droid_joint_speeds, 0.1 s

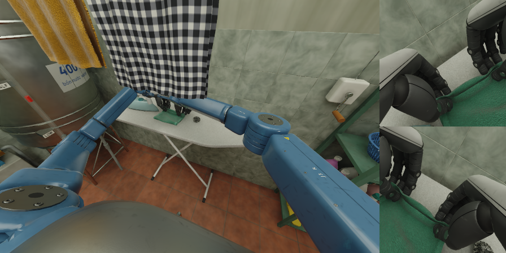R joints 81 -17 -90 53 -138 64 -99, 830 393 915, 10 18 -98, 99 6 12, 10, tips 23 53 174, 30 83 177, 6 87 177, -17 81 172, -39 84 155. L joints 40 53 -22 81 73 -61 -6, 851 517 916, 12 -21 -97, -96 21 -16, 5, tips 22 -51 176, 30 -78 178, 6 -78 177, -18 -73 173, -39 -76 155. Torso joints 338. Camera 137 37 1460, 70 28 -66, 37 -93 0

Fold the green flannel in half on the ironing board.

[0.07, 0.00, 0.04, 0.00, 0.06, 0.03, -0.04, 0.95, 0.000, 0.000, 0.000, 0.000, 0.000, 0.000, 0.000, 0.000, 0.000, 0.000, 0.000, 0.000, 0.000, 0.000, 0.000, 0.08, -0.02, -0.02, -0.03, -0.01, -0.05, 0.00, 1.00, 0.000, 0.000, 0.000, 0.000, 0.000, 0.000, 0.000, 0.000, 0.000, 0.000, 0.000, 0.000, 0.000, 0.000, 0.000, 0.001]
